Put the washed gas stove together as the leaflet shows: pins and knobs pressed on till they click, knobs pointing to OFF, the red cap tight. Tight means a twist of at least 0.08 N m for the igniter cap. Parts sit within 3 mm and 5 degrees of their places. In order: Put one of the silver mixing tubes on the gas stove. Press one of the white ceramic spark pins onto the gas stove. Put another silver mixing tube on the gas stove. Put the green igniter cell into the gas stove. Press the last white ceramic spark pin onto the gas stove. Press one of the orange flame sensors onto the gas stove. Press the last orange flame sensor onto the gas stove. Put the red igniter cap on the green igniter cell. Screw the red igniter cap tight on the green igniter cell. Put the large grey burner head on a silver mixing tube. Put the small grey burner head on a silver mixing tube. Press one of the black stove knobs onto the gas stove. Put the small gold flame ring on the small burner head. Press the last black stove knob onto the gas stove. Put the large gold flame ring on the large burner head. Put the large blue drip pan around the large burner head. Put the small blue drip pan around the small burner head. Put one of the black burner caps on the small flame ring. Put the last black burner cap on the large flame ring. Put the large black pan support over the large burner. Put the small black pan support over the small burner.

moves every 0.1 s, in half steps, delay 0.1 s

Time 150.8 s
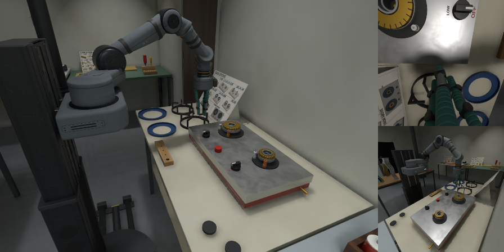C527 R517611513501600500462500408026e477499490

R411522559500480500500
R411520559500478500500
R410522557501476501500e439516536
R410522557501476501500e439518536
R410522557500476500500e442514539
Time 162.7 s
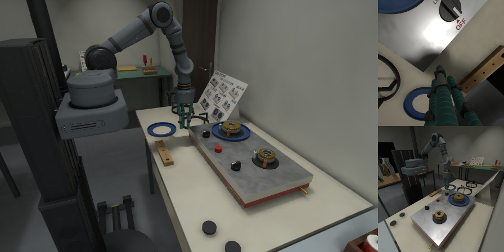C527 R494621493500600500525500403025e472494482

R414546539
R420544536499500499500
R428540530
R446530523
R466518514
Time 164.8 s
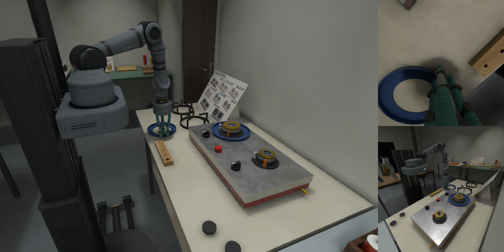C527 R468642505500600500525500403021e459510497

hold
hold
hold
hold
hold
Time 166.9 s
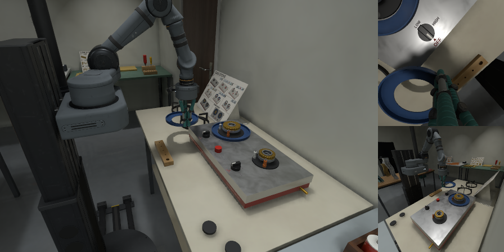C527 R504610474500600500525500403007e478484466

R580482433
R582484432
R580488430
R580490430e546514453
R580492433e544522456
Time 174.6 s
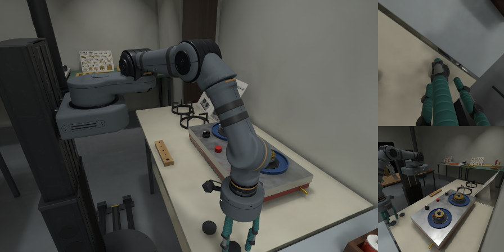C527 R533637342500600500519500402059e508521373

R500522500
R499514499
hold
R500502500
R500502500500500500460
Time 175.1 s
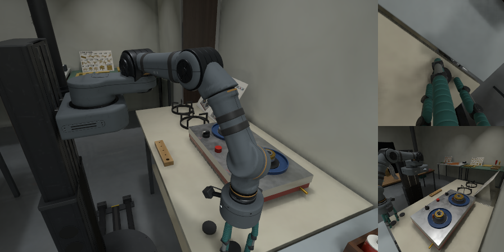C527 R533641342499600501519501402059e508523372

R500500500500500500460
R500500500500500500460
R500500500500500500460
R500500500500500500460
R500500500500500500490
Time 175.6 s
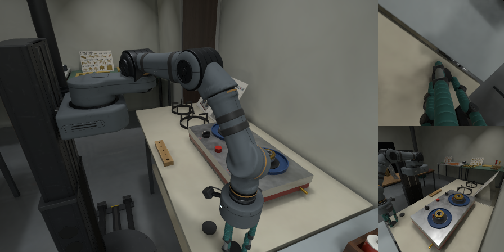C527 R533641342499600501519501402044e508523372

R500500500500500500490
R500500500500500500490
hold
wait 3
R501484504
R506468511
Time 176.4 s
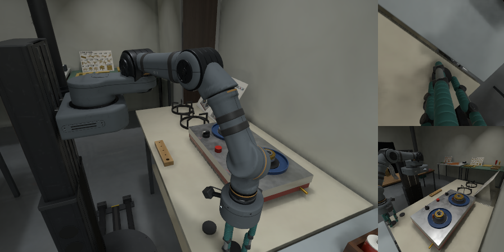C527 R533641342499600501519501402043e508523372

R519454530499500499500
R529446551
R537442568
R542444575
R544446577
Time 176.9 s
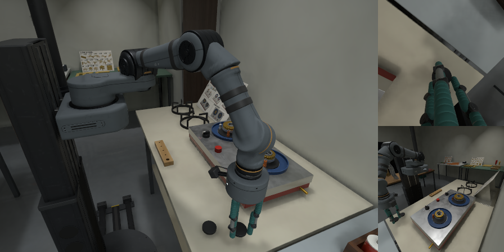C527 R539629352500600500519500402043e510513382

R546448579
R547456580
R550464586
R550472589
R552474590
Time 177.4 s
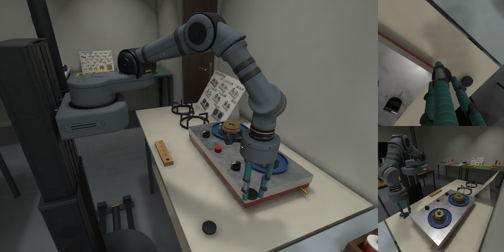C527 R553616375500600500518500402043e515504402

R550474589
R550474589e515502559
R552476587501500499500
R550478589
R550482586
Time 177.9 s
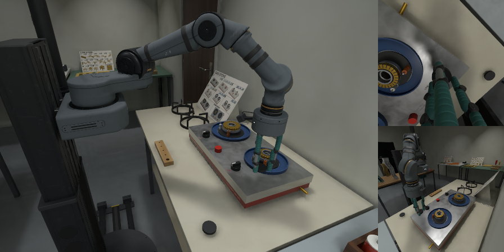C527 R567609399499600499519500402043e520505417

R552486587
R549492582
R542500575
R530508552
R519512532
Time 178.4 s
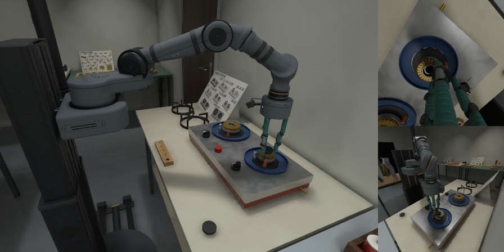C527 R579607420499600499519499402043e526511428

R510508515
hold
hold
hold
R501504499
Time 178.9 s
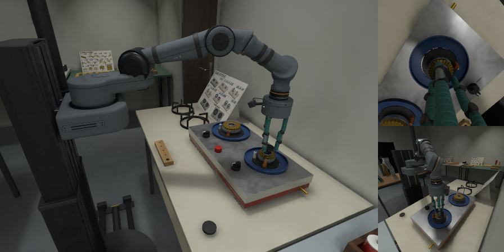C527 R581609423500600500519500402043e527512429

R500510497
R500512497
R500512500
R500510500
R500508500
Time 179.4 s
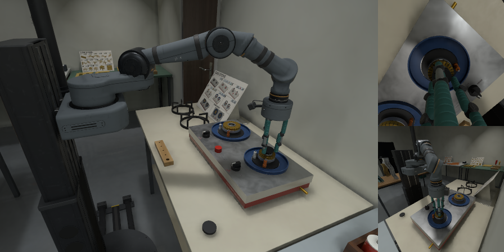C527 R581611423500600500518500402043e528514428

R500506500
R500506500
hold
hold
hold
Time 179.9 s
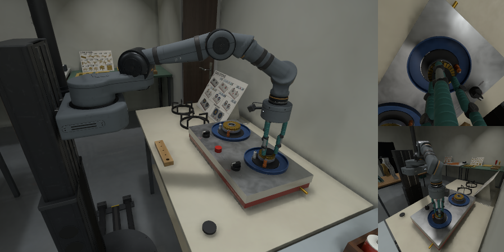C527 R581613423500600500519500402043e528515428

hold
R500502500500500500510
hold
hold
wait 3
R499484501500500500506
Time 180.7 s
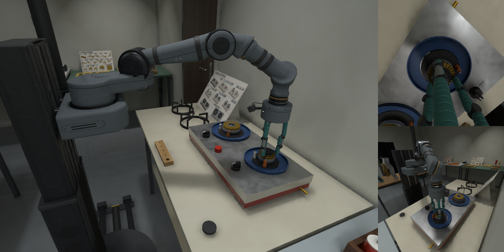C527 R581613423500600500519500402053e528515428

R496468496
R479460479
R460464458
R443480441
R433498431e462466471
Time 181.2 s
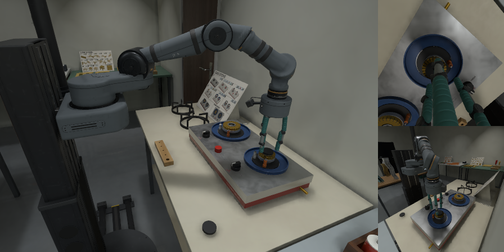C527 R576605417501600500519500402059e522504425

R432512427e462478468
R433518428
R430526428
R432528427
R432528430
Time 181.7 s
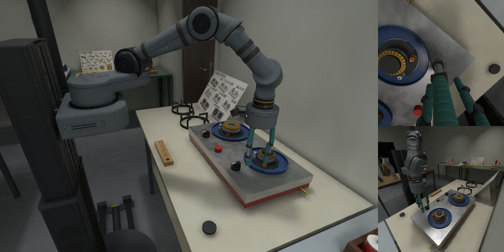C527 R557610398501600500519500402059e512499415

R432528430
R430530428
R433532428
R434536430
R434542433
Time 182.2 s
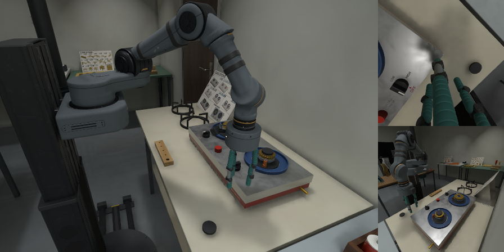C527 R540617381501600500519500402059e507499404

R436548434499500501500
R439552437
R444550445e480536452
R453546451e481536456
R467534465e488530469
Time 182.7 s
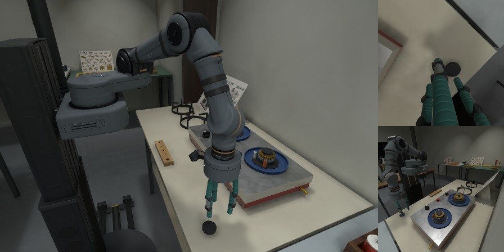C527 R522631363500600501519501402059e500508386

R480524478
R490514490
hold
hold
hold
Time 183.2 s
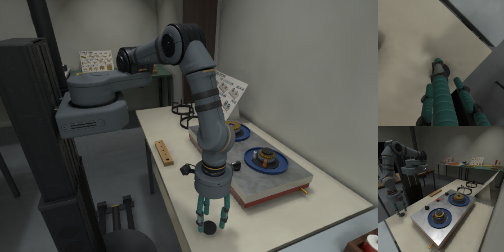C527 R518635359500600500519500402059e499511384

R500510500501500501500
R500520500
R500524500
R501522501
R501514501
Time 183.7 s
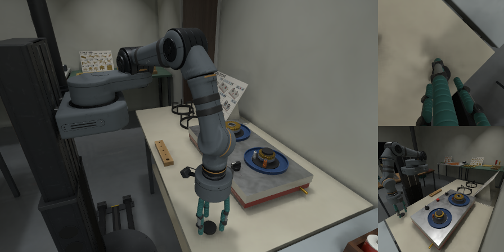C527 R518639359499600501519501402059e500514382

hold
hold
R500500500500500500460
R500500500500500500460
R500500500500500500460
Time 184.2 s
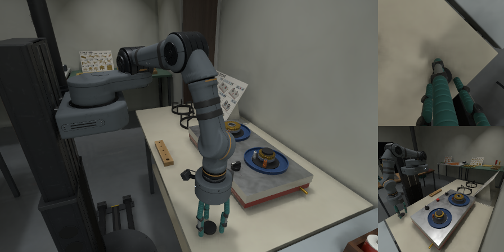C527 R518641359499600501519501402056e500516382

R500500500500500500460
R500500500500500500460
R500500500500500500490
R500500500500500500490
R500500500500500500490
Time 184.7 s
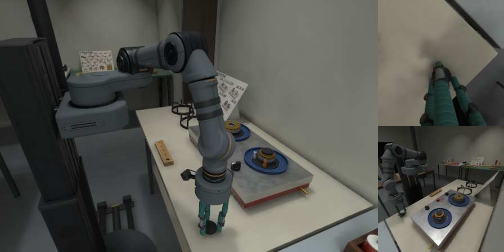C527 R518641359499600501519501402043e500516382

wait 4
R500490500
R500480500
R500476500
R499478501
R499486501
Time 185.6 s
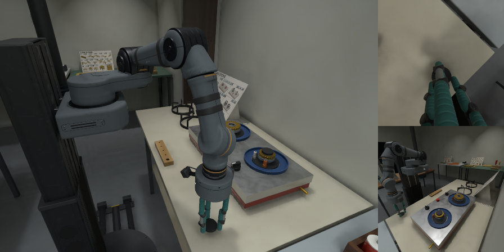C527 R518637359499600501519501402043e500512383

hold
hold
hold
B500503500
B500512500
R500498500 B500525500
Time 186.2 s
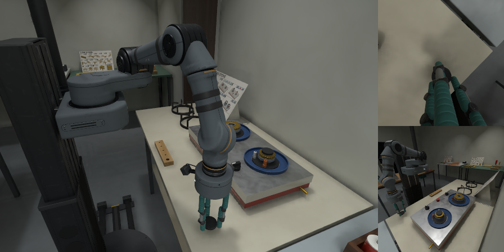C527 R518636360499600501519501402043e499511384

B501539500
B501549500
B500557500
B500561500
B501563500
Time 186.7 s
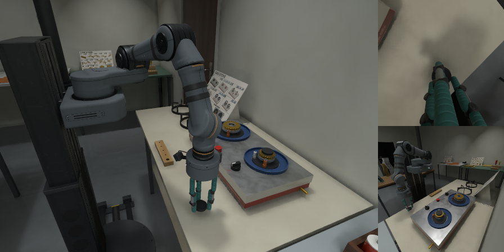C527 R509636383499600501519501402043e489511410

B501561500
B501557500
B501550500
B500540500
B500528500
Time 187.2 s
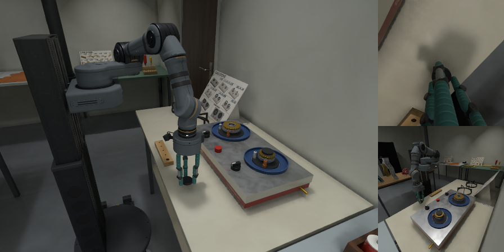C527 R498636412499600500519501402043e479511437

B500515500
hold
hold
hold
hold
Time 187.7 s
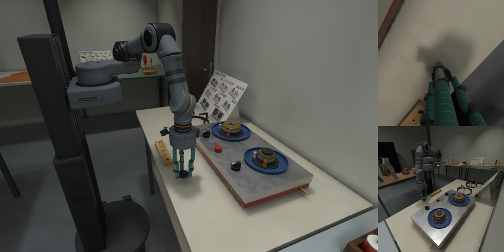C527 R496636416499600501519501402043e478511440

hold
hold
hold
hold
R506486508
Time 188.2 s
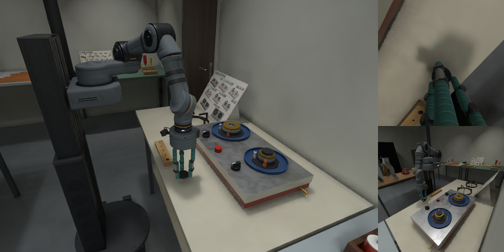C527 R496636416499600501519501402043e478511440

R516470518
R531460537
R546458556
R558454569500500500500
R564452574
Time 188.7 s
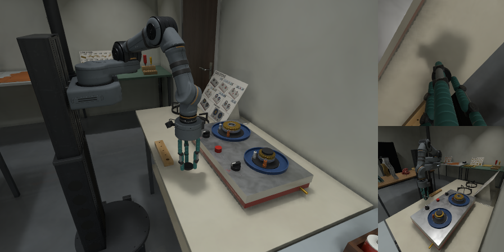C527 R503628423499600501518501402043e480506448

R564454574
R566454576
R567458577
R568464579
R568472582
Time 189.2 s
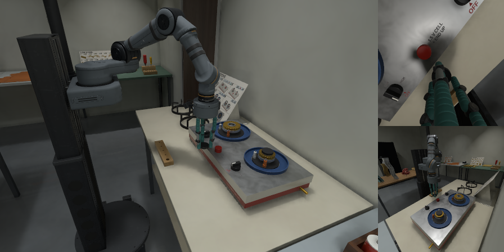C527 R522615446499600500519500402043e488499468

R568476582
R571478581
R571480581
R571482581
R570486583e526530548
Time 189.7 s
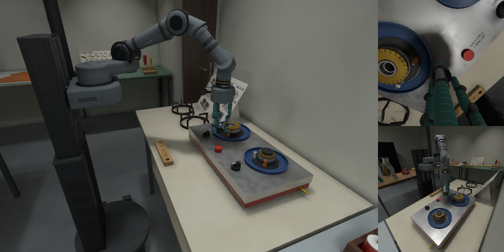C527 R541609467499600500519500402043e497502482

R566494576
R559498572
R546502551500500497500
R530506532
R514504514
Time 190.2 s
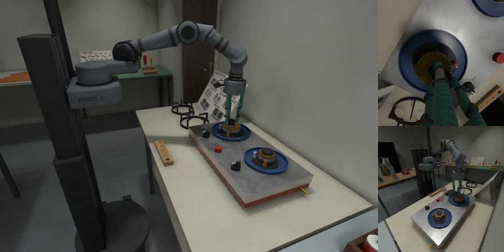C527 R556608484499600499518500402043e503509489

hold
R500498500
R500500500
hold
hold
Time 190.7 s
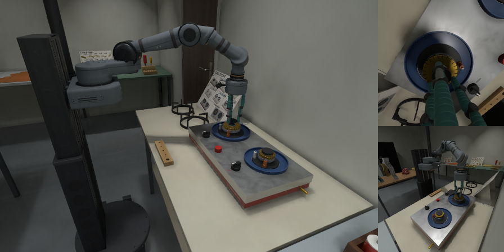C527 R558609486500600500518500402043e504511490

R497500500
R497504500500498500500
R499506501
R500506500
R500506500
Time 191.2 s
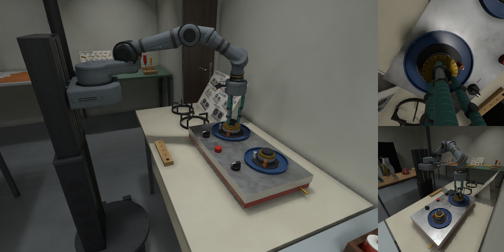C527 R557610486500600500519500402043e504512490

R500508500
R500510500
R500510500
R500508500
hold
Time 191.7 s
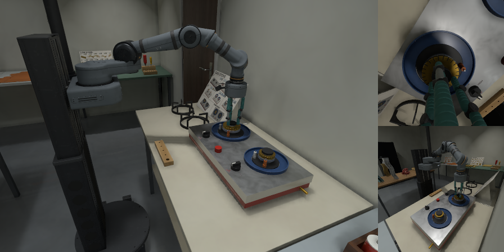C527 R557612486500600500519500402043e504513490

hold
R500500500
hold
hold
R500502500500500500510
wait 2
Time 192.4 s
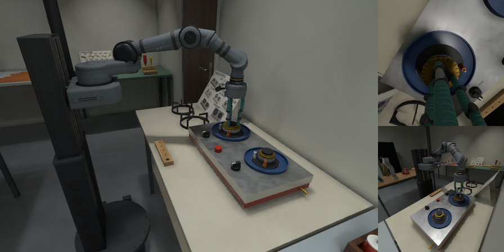C527 R557613486500600500519500402049e504514490

hold
hold
hold
R499482501500500500540
R493466507500500500540
R475462528500500500540
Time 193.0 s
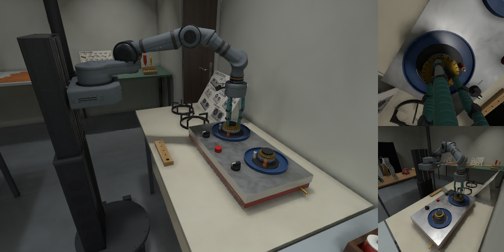C527 R557610486500600500519500402055e504513490

R454468550500500500540
R437480570499496499540
R428494578500494500540
R427508580499490501540
R428516575499484501500
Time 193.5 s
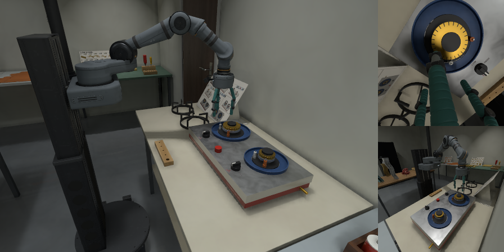C527 R541606504501600500524500403101e491499504

R430526577499482501500
R430530577500482503500e461500554
R431532575500482503500e462504553
R430534574500480500500e462504553
R433534574500482500500e465504553
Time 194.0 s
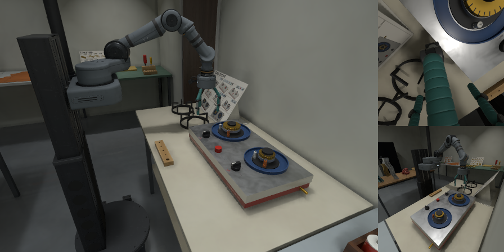C527 R522614525501600500540500408123e480498518

R431536575499484501500e466512557
R440540567499488501500
R449544554501492501500
R468540533501496501500
R487532513
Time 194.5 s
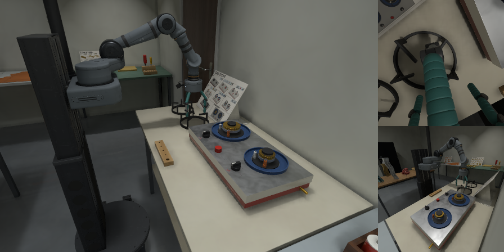C527 R508623540500600499549500413123e474502529

R497520506
hold
R500500500
hold
hold
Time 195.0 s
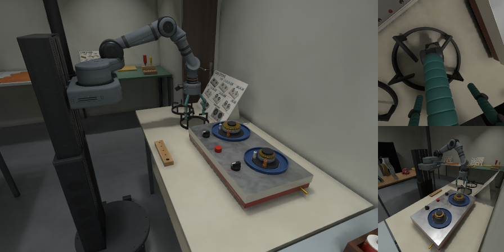C527 R507627541500600500549500413123e475505531

hold
R499514499
R497526497
R500530497
R501526499
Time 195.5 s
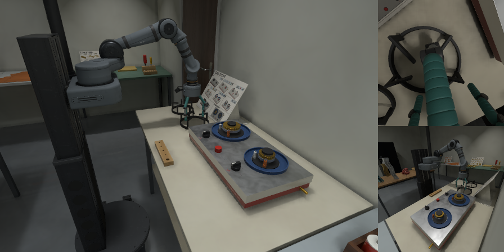C527 R507631541500600500549500413123e476508531

R500516500
R500506500
hold
hold
hold
R500500500501500499460
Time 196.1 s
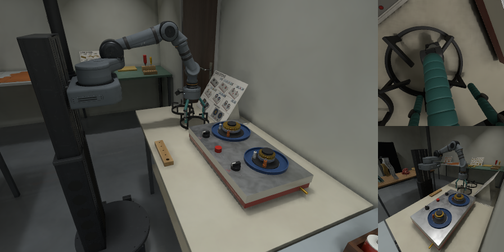C527 R507633541500600500549500413123e477510531

R500500500500500500460
R500500500500500500460
R501500501500500500460
R499502499500500500460
R499502499500500500490
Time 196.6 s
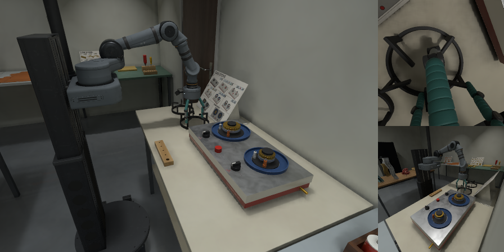C527 R507633541500600500549500413111e477510531

R500502500500500500490
R500502500500500500490
hold
hold
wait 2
R500484500
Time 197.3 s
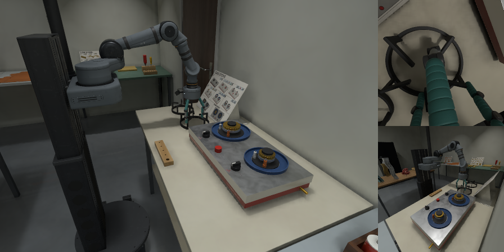C527 R507633541500600500549500413111e477510531

R500464500
R507436496
R510412487
R521402473501502499500
R529404459
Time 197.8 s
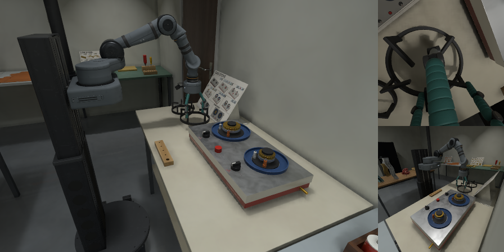C527 R508622540500600499549500413110e474501529

R541412447
R545420440501502499500e501462453
R549430433e505474452
R553436429
R557442425500504497500
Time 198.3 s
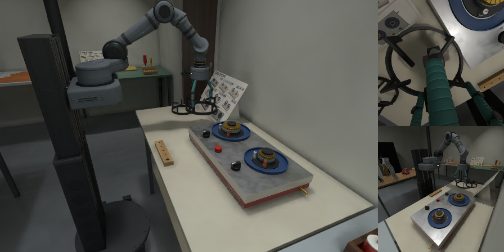C527 R519599524499600500548500413110e475488516

R556450423
R559456420
R557462422
R559472418
R560486416503502497500
